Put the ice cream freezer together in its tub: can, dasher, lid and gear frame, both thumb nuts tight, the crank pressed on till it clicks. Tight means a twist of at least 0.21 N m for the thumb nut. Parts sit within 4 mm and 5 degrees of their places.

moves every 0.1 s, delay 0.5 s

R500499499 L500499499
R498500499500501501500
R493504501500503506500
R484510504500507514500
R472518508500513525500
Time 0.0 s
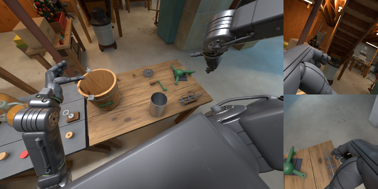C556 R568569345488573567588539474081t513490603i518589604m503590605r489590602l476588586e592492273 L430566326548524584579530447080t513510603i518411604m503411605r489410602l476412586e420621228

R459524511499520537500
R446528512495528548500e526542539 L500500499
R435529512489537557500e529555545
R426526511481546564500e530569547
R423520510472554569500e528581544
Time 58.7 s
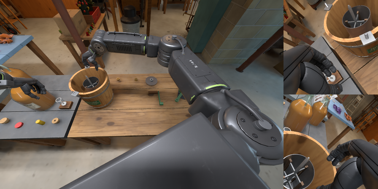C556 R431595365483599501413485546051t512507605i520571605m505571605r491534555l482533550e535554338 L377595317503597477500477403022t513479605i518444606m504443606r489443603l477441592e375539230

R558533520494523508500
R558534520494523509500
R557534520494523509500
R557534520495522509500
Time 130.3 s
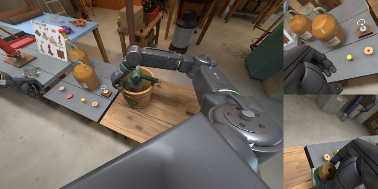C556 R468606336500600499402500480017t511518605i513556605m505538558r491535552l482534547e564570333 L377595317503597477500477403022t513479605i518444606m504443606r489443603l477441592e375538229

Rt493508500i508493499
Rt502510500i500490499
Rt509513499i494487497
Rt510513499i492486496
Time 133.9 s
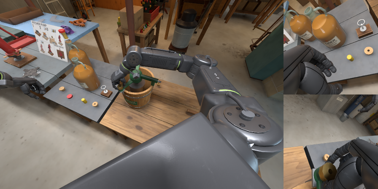C556 R468607336500600499402500480014t509519605i517555605m505538558r491535552l482534547e564570333 L376595317503597477500477403022t513479605i518444606m504443606r489443603l477441592e375538230

Rt491500500i509500500
Rt486504500i513496500
Rt487507500i512494500
Rt494508499i506492499
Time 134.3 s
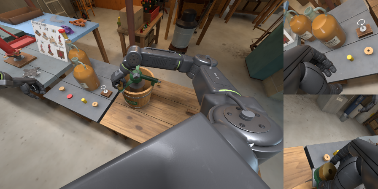C556 R468606336500600499402500480020t512516605i513558605m505538558r491535552l482534547e564570333 L376595317503597477500477403022t513479605i518444606m504443606r489443603l477441592e375538230

Rt503511499i498490498
Rt509514499i493487497
Rt512509500i493488497
Ri494489497
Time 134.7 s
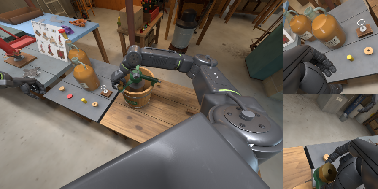C556 R468606336500600499402500480020t500516605i524558606m505538558r491535552l482534547e564570333 L376595317503597477500477403022t513479605i518444606m504443606r489443603l477441592e375538230

Rt511508499i494490496
Rt511508499i493489496
Rt511509498i493489495
Rt512510497i494489495
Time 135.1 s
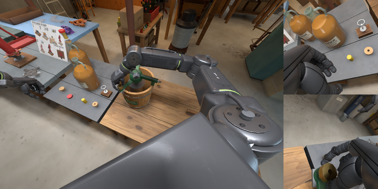C556 R468606336500600499402500480008t499524605i526551605m505538558r491535552l482534547e564570334 L376595317503597477500477403022t513479605i518444606m504443606r489443603l477441592e375538230

Rt512511497i494489495
Rt511512497i495488496
Ri496488496
Rt504499500i497501500
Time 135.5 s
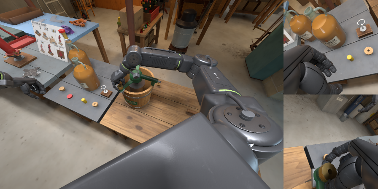C556 R468606336500600499402500480011t502522605i523553606m505538558r491535552l482534547e564570333 L376595317503597477500477403022t513479605i518444606m504443606r489443603l477441592e375538230

Rt502497500i498503500
Rt501495500i499505500
Rt499497500i502504500
Rt493499500i507501500
